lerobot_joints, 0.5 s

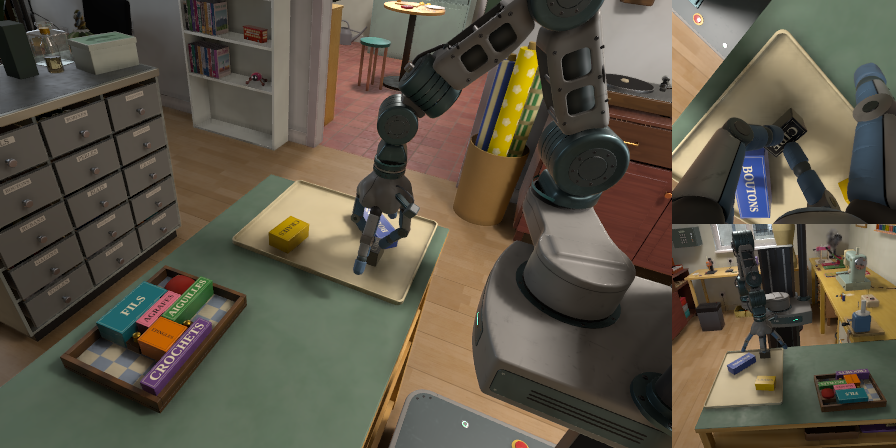R joints 76 -93 20 126 0 34 16, 399 -71 75, 0 -1 -100, 100 1 0, 7, tips 0 -14 157, 104 0 153, 0 12 157, -104 0 152. Torso joints 587. Base. Camera 229 616 605, 29 -76 -58, -91 -41 8
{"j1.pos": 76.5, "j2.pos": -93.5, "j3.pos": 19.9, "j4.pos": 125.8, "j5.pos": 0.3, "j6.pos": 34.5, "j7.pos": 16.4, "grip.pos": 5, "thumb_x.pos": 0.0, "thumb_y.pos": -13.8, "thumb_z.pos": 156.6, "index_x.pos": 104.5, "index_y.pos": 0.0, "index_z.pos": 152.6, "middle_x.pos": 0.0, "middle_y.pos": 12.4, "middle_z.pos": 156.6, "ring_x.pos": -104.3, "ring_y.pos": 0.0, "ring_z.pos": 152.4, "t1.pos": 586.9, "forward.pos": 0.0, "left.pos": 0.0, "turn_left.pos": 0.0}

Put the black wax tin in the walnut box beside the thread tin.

{"j1.pos": 64.8, "j2.pos": -87.0, "j3.pos": 22.7, "j4.pos": 111.8, "j5.pos": 0.4, "j6.pos": 45.8, "j7.pos": 21.4, "grip.pos": 0, "thumb_x.pos": 0.0, "thumb_y.pos": -1.3, "thumb_z.pos": 149.6, "index_x.pos": 97.7, "index_y.pos": 0.0, "index_z.pos": 155.8, "middle_x.pos": 0.0, "middle_y.pos": -8.0, "middle_z.pos": 144.1, "ring_x.pos": -98.4, "ring_y.pos": 0.0, "ring_z.pos": 155.3, "t1.pos": 586.9, "forward.pos": 0.1, "left.pos": 0.0, "turn_left.pos": 0.0}
